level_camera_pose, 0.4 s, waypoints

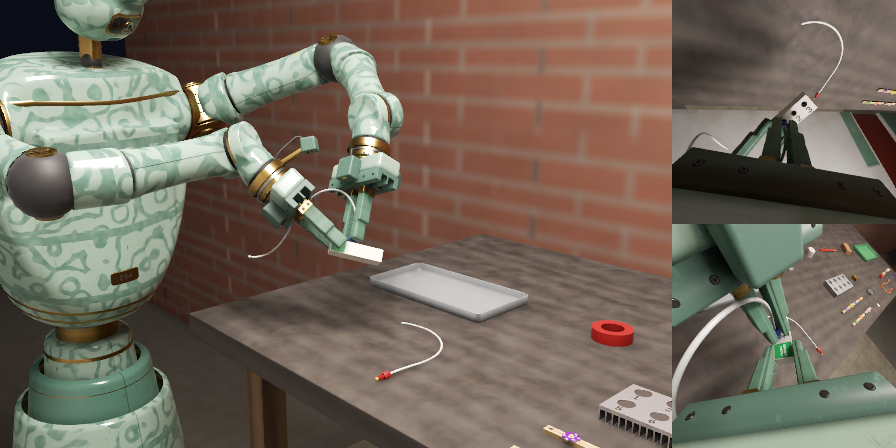R -5 289 1044, 72 65 -23, 18 -50 -85, 24. L 23 280 1060, -19 80 -56, 68 -30 -67, 9. Camera 436, 0 24 97, 100 1 0
R499572511572565477518450415024 L506570515481580444568470433009

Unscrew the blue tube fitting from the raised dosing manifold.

R499572511572565476517450415000 L506569516480580444598522497000
